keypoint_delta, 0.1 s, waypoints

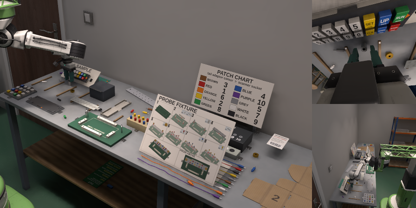R -554 1030 2160, 0 100 1, 81 1 -59, 38. Base. Camera 1079, 1 49 87, 100 -3 0

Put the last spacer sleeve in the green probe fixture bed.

R500520501499499499499499499 B500500500
